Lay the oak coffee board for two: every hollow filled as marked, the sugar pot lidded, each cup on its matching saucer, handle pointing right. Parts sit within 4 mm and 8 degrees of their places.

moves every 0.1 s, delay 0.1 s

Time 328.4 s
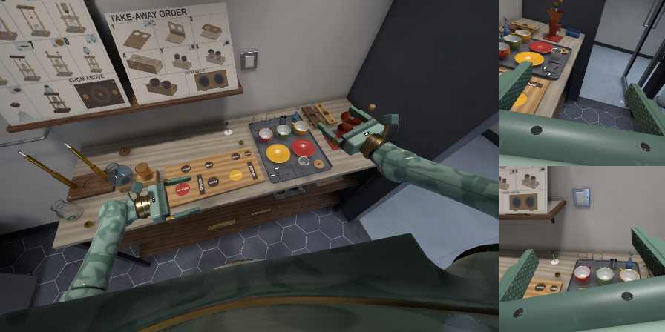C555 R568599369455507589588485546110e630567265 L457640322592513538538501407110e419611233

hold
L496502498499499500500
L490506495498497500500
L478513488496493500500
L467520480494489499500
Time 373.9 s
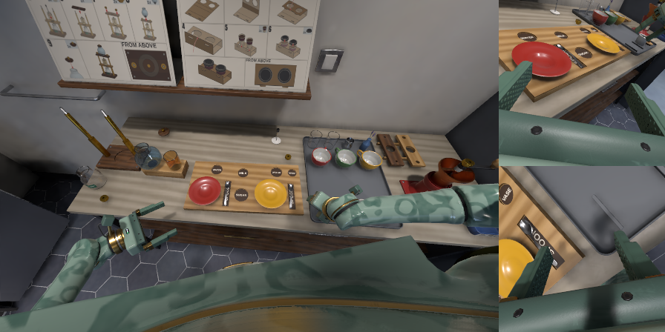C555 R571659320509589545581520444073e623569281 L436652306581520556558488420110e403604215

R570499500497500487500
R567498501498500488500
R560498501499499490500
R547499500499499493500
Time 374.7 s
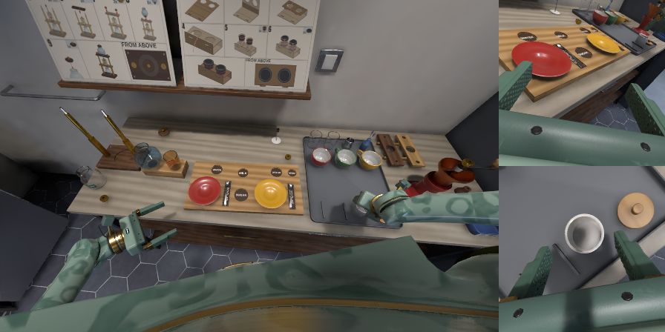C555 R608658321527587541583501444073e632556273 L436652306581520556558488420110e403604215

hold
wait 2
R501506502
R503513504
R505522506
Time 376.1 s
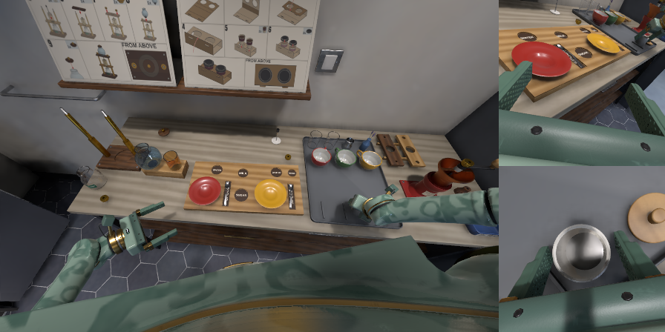C555 R611674325527587541583501444073e626566278 L436653306581520556558488420110e404604215

R500500500500500500475
hold
hold
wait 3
R498491500
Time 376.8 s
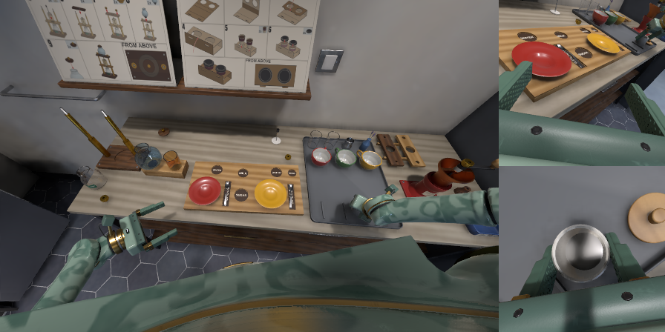C555 R611674325527587541583501444056e626566278 L436653306581520556558488420110e404604215

R493482502
R476476506500496500500
R458474509500491500500
R444476508500486500500
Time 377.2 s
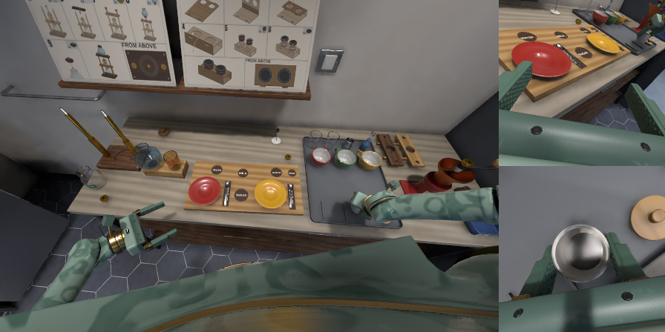C555 R607668326526587542584501446056e627563278 L436652306581520556558489420110e403604215

R438479505500483500500
R435483502501480500500
R434487502501478500500e484512518
R434492503500476500500
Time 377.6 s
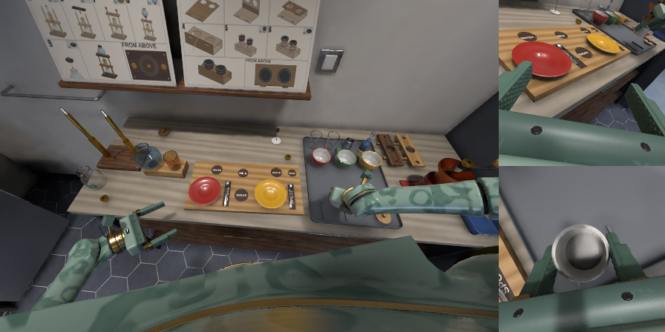C555 R582660329516587547594500467056e624565282 L436653306581520556558488420110e404604215

R434496505500476500500
R434500506500475500500
R435501507500475501500
R435502508500476501500
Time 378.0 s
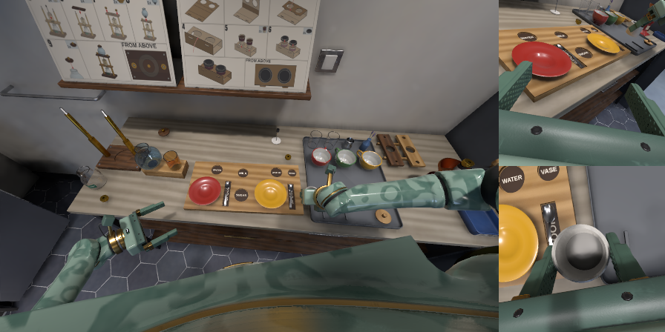C555 R554658331500587550600499501056e614572291 L436652306581520556558488420110e404604215

R435502508500477500500
R435503509500477500500e459508527
R436503509500479501500e457504526
R442503510500482501500e458503522
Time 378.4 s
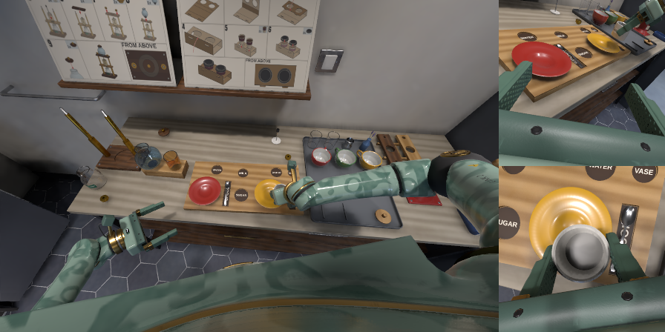C555 R524659335482587546592499538056e594577304 L436652306581520556558488420110e404604215

R451503509500486500500
R465503507500491500500
R478501505500495500500
R491500502
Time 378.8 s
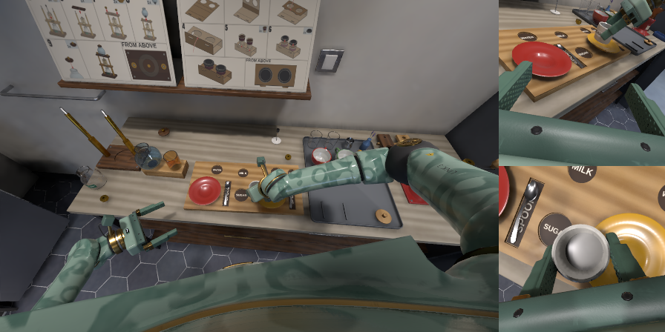C555 R505661339474587542584499554056e581578309 L436652306581520556558488420110e404604215

hold
hold
hold
hold
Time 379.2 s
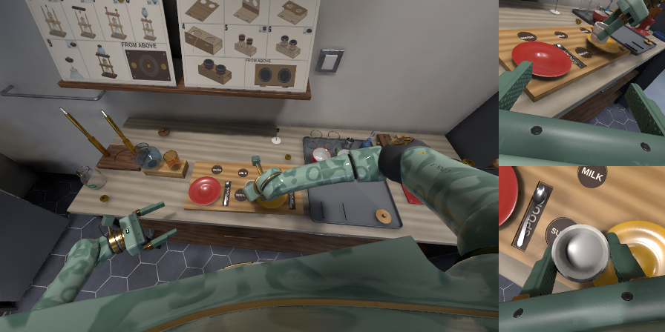C555 R504661339473587541583499555056e581578310 L436652306581520556558488420110e403604215

R494500501
R488502501
R481506502500500501500
R477510503
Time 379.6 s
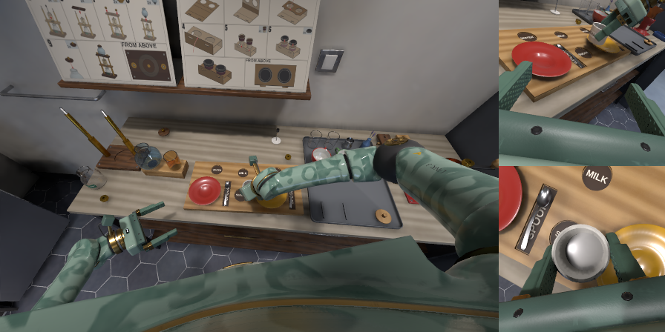C555 R501662339473587541584500555056e578579310 L436652306581520556558488420110e403604215

R479514502
R486517501
R493517500
R498514500
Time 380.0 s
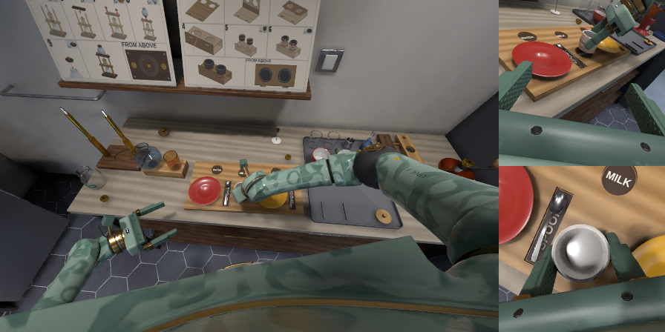C555 R493669341473587541584500555056e569583309 L436652306581520556558488420110e404604215

R500510500
R500505500
hold
hold
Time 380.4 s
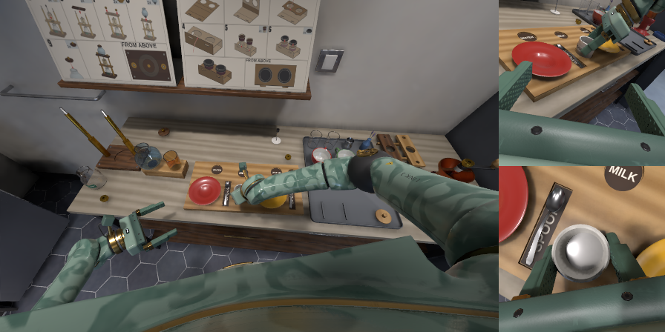C555 R493672341473587541583500555056e567585308 L436652306581520556558488420110e404604215

R500500500499500500513
hold
R500500500500500500500
hold
R501499499
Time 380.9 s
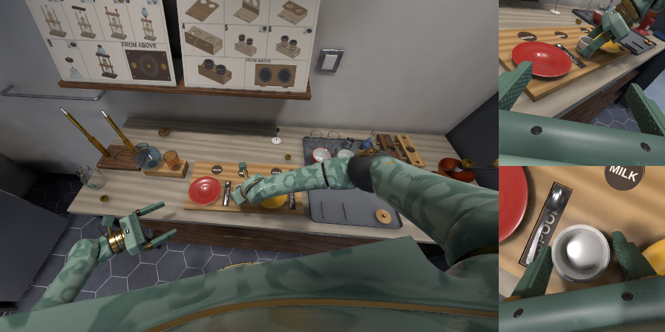C555 R493672341473587540583500555069e567585308 L436652306581520556558488420110e404604215

R502494498
R503487497
R503474496500501500500
R505462499500502500500
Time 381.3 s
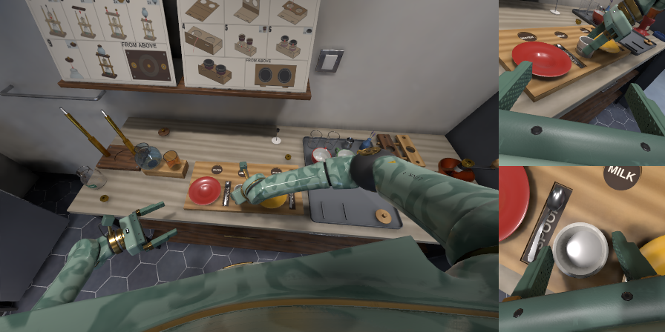C555 R493670340473587541583500555069e568584308 L436652306581520556558488420110e404604215

R510457508500504500500
R515458518500505500500
R517463523499504500500
R516471522
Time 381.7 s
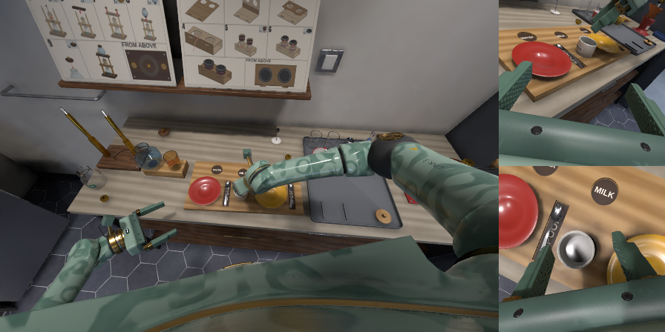C555 R497653343475587542586500551069e576576312 L436652306581520556558488420110e404604215

R512480516500501500500
R508487510
R503494504
R501498502
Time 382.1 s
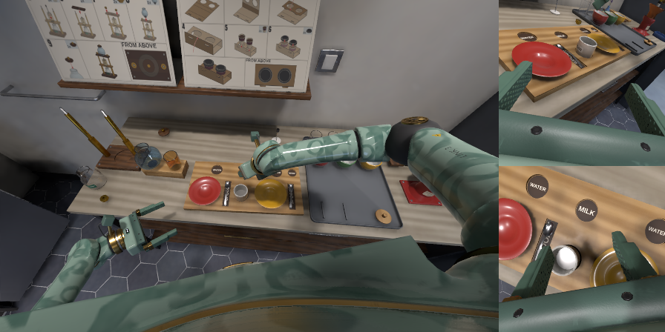C555 R503644350475587543587501549069e582569315 L436652306581520556558488420110e404604215

hold
hold
B500499501
B500493510
B501483526
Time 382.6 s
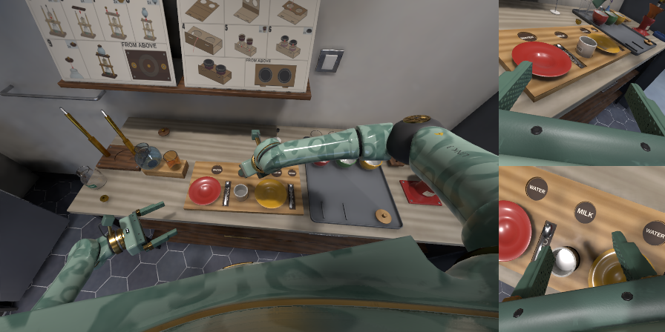C555 R503644350475587543587501549069e582569315 L436652306581520556558488420110e404604215

B503471544
B504462557
R503500501 B505457564
B505456565
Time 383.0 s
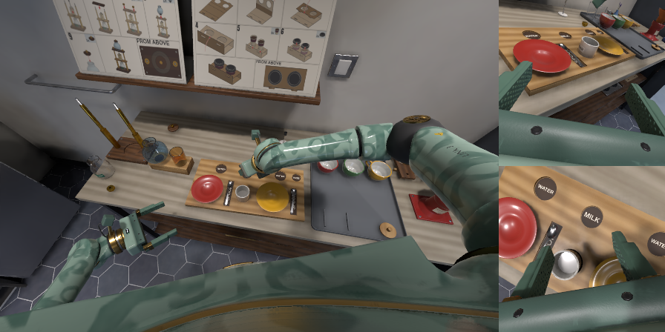C555 R503644350475587543587501549069e582569315 L436652306581520556558488419110e404604215

B504461558
B502471544
B501483526
hold
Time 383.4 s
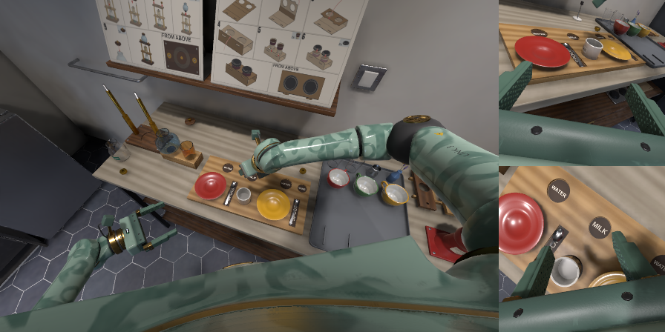C555 R502644350475587542587501549069e580569315 L436652306581520556558489420110e403604214

hold
hold
hold
hold
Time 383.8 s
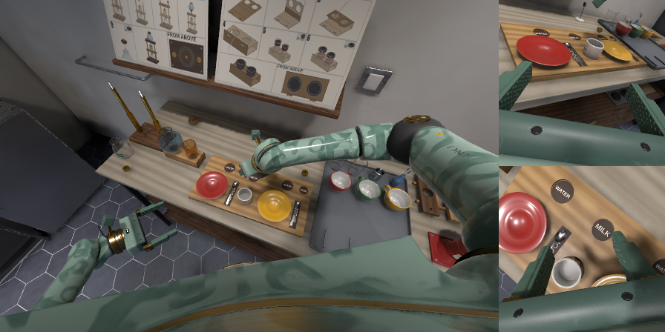C555 R503644350475587543587501549069e582569315 L436652306581520556558488420110e404604215

hold
hold
hold
R509497501500502500500
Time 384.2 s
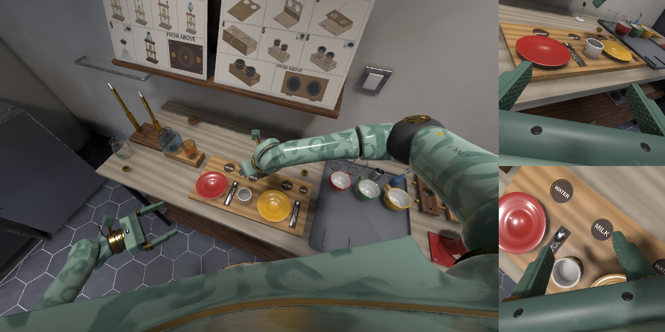C555 R503644350475587542587501549069e581569315 L436652306581520556558488420110e404604215

R521495503500505499500
R538492506499511499500
R552491508498516499500
R561497507498520498500
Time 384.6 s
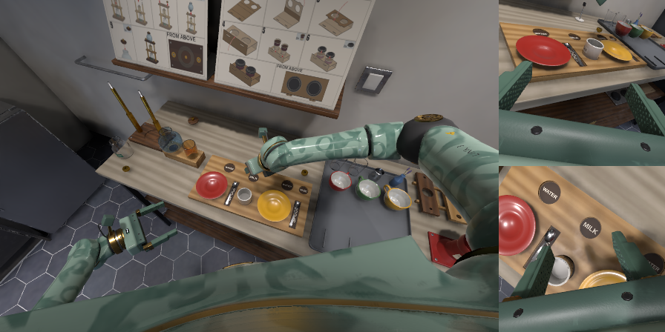C555 R511642352479587544591500542069e587567314 L436652306581520556558488420110e404604215

R563505503498523498500
R564509500498525498500
R563509499498526499500
R562509498497527499500
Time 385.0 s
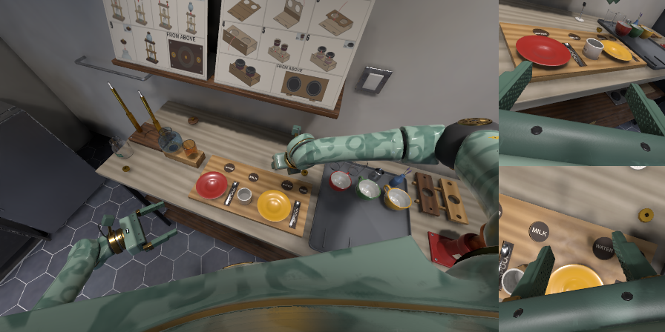C555 R537643353495589545599499512069e601564307 L436652306581520556558488420110e404604215

R560509497497528500500
R559508498498528500500
R559508498498529500500
R558507499499528500500
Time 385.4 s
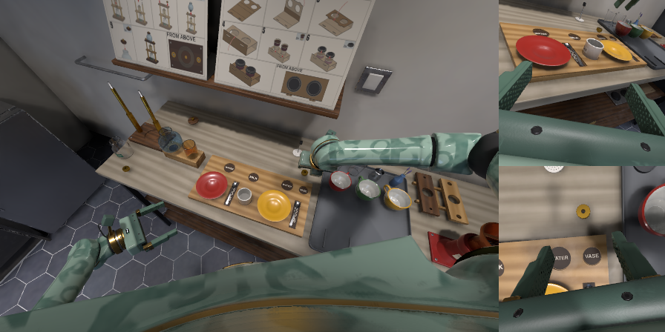C555 R562646352512591540596500472069e611563300 L436652306581520556558488420110e404604215

R558507502499528500500
R557506507499527501500
R558505511500527501500
R557504517500527501500e501495501
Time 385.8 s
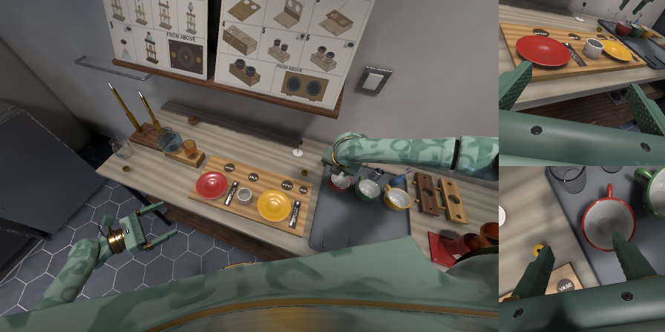C555 R586649353526592531577500436069e617561295 L436652306581520556558488420110e403604215

R554503522500525500500
R545502526500520500500
R536501524501516500500
R524500519501510500500
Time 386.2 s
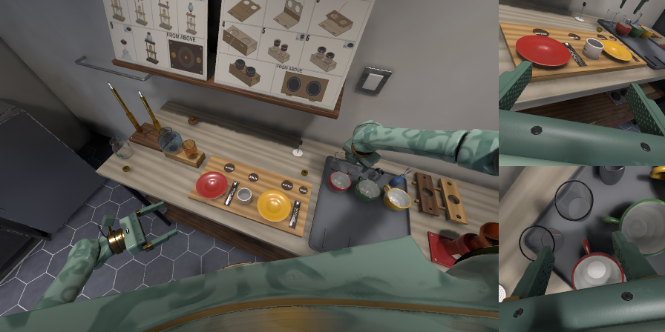C555 R609651361534592520550500414069e616561296 L436653306581520556558488420110e404604215

R513499512501505499500
R505499505500502499500
hold
hold
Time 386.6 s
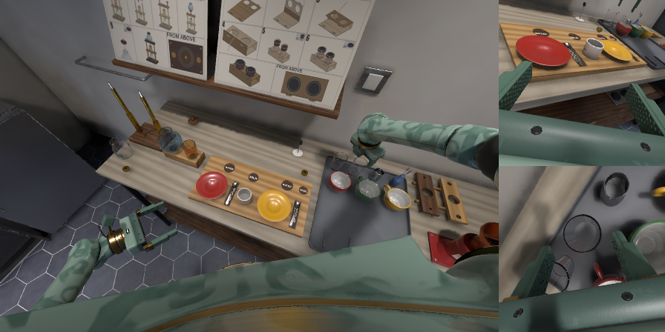C555 R616651367536592517541501409069e612562299 L436653306581520556558488420110e404604215

R501506501
R503514502
R506524503
R508530504
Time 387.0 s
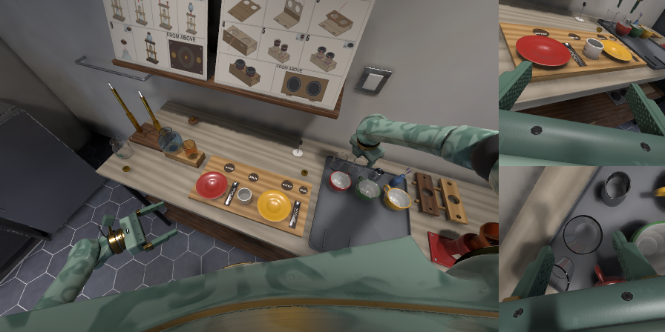C555 R617654367536592517541501409069e611564300 L436653306581520556558488420110e404604215

R508529503
R506524503
R504516502
R503510501
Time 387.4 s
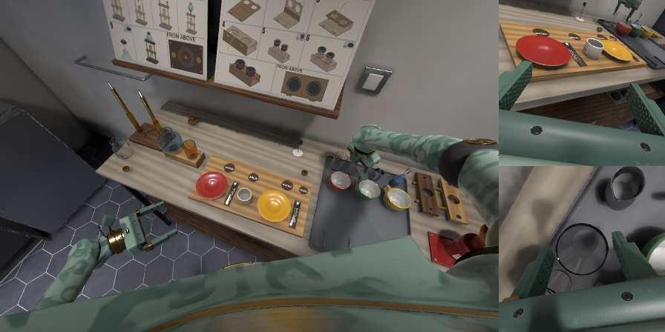C555 R620666369536592516541500409069e602572302 L436653306581520556558488420110e404604215

hold
hold
hold
R500500500500499500476
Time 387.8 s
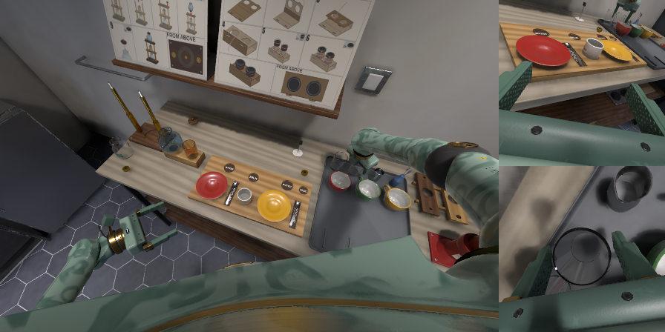C555 R621668369536592517541500409069e600574303 L436653306581520556558488420110e404604215

hold
hold
hold
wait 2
R500493499
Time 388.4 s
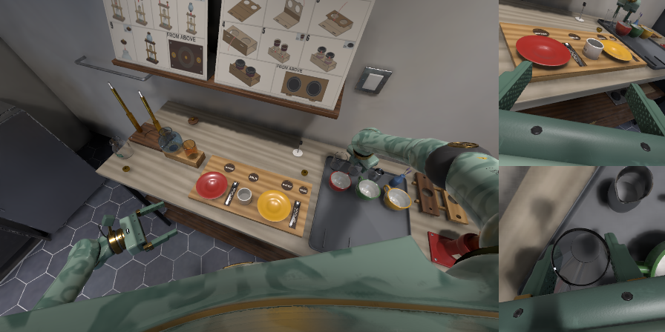C555 R621668369536592517542501409053e600574303 L436653306581520556558488420110e404604215

R499484499
R499469499500498500500
R496457498500495500500
R490453492500491500500e535466486
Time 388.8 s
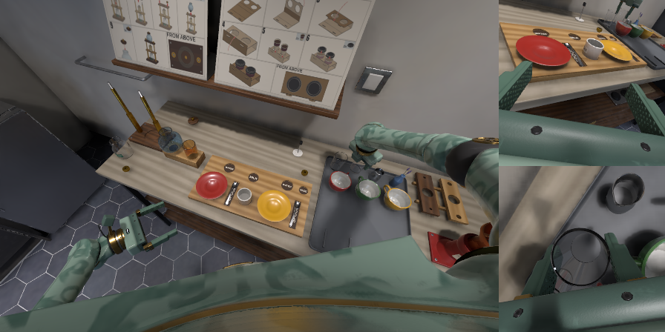C555 R620660369536592518544501410053e606569301 L436653306581520556558488420110e404604215

R481459485500487500500
R469473476500483500500
R458486470499481500500
R450496469499478500500
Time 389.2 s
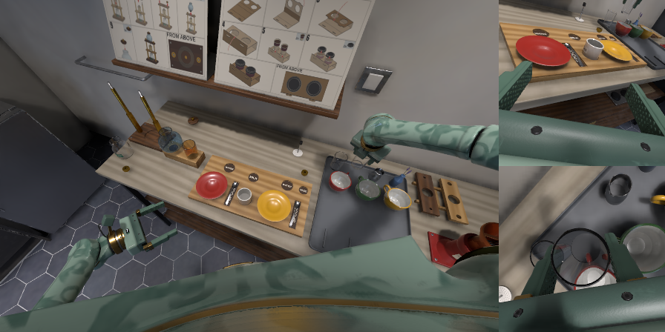C555 R610645362532591526561501421053e619557294 L436652306581520556558488420110e403604215

R443501472499476501500
R440504477500474501500
R438506481500474500500
R437508486500474500500
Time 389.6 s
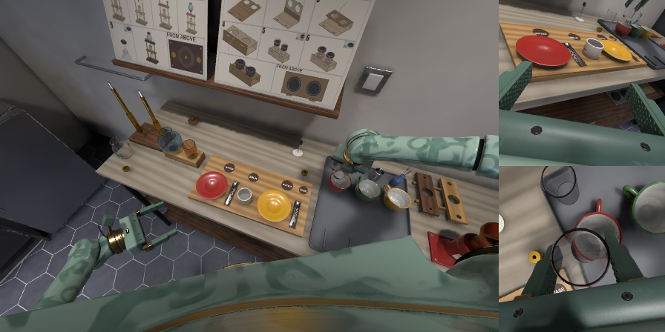C555 R587646351521591535584501446053e621558291 L436652306581520556558488420110e404604215

R438510490499474500500e481513517
R438514496499475501500e475515520
R438517501500476501500e470517521
R444519506500479500500
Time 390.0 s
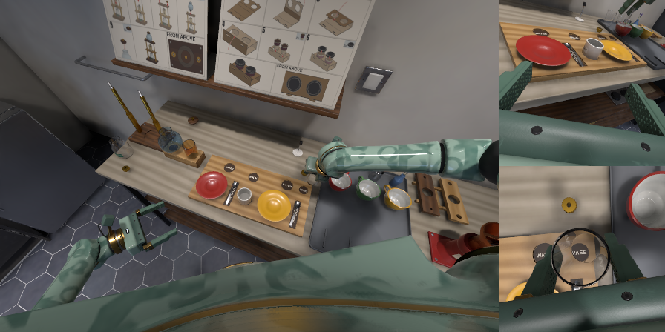C555 R558652349506592540599500484053e610565300 L436652306581520556558488420110e403604215

R453518508500483500500
R467513507500489501500
R480508505500494501500
R491504502
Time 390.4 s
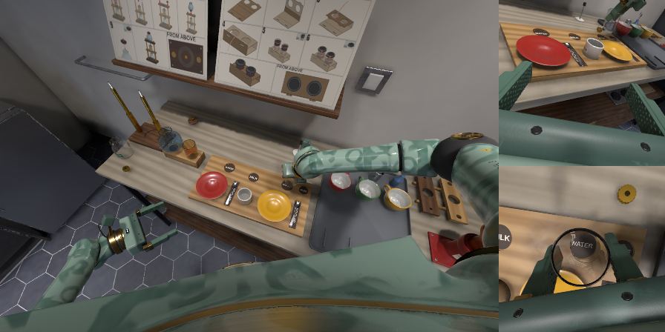C555 R543658352499592540600500502053e600570305 L436652306581520556558488420110e404604215

hold
R500499500
hold
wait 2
R501503500
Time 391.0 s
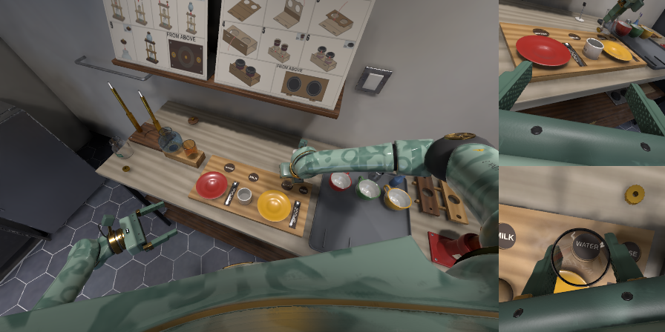C555 R542658352499592540600500502053e599571305 L436652306581520556558488420110e404604215

R501507500
R500511499501500500500
R500513499
R500512500
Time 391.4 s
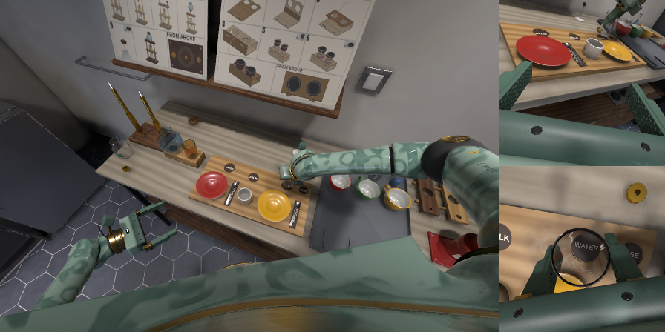C555 R542662352499592540600500502053e598572305 L436652306581520556558488420110e404604215

R501509500
R500506500
R500503500
R500501499
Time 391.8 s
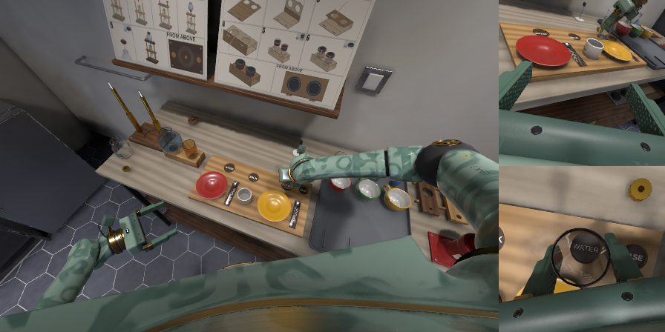C555 R542666352499591540600500502053e596575305 L436652306581520556558488420110e404604215

hold
hold
R500500500499500500514
hold
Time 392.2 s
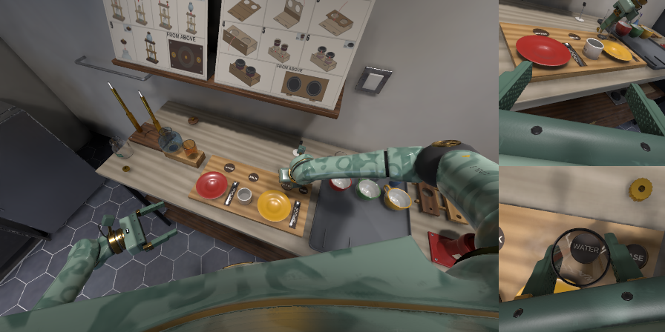C555 R542666352499591541600501502053e596575305 L436652306581520556558488420110e404604215

R500500500
hold
R500498499
R500492497
R500483493
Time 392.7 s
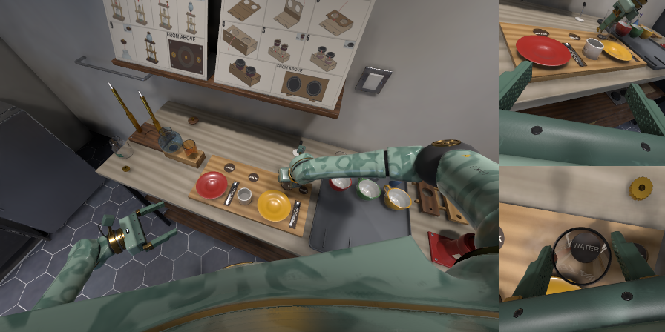C555 R542665352499592540600500502067e596575305 L436652306581520556558488420110e404604215

R501469486501504500500
R506460479502508500484
R525461479503512499500
R546470484503516499500
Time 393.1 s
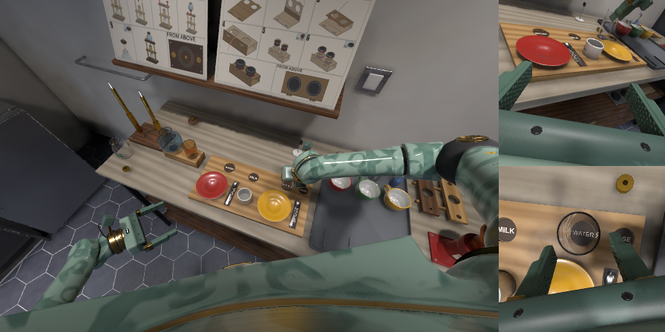C555 R544652345501591542600501495051e602570303 L436652306581520556558488420110e404604215

R560480493503519499500
R566489499503521499500
R567495504504521499500
R567498507504521498500
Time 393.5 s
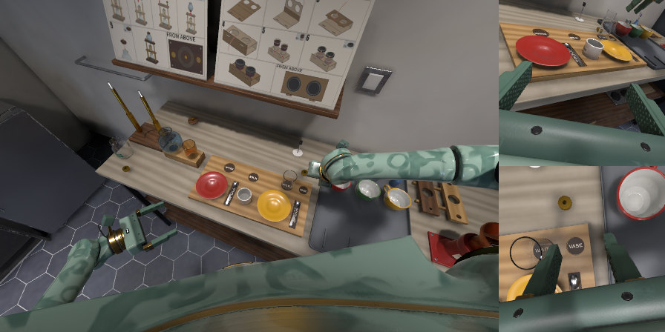C555 R568645343514589544595501468051e617563294 L436652306581520556558488420110e403604215

R566500509504521498500
R566502511503520498500
R566504511503519497500e509489491
R566504511503519497500
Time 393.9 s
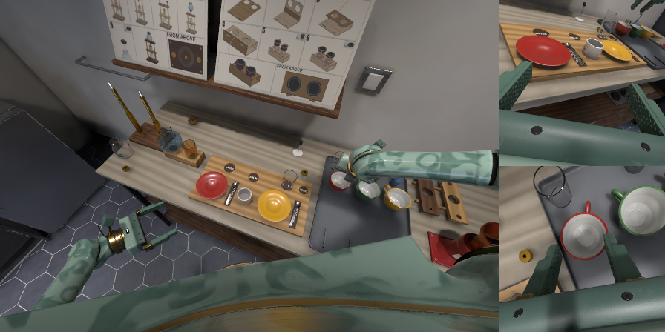C555 R596645347529586542582501442051e625558286 L436652306581520556558488420110e404604215

R565504510503517497500
R566505507502516498500
R566506504502514498500
R564507501502512498500
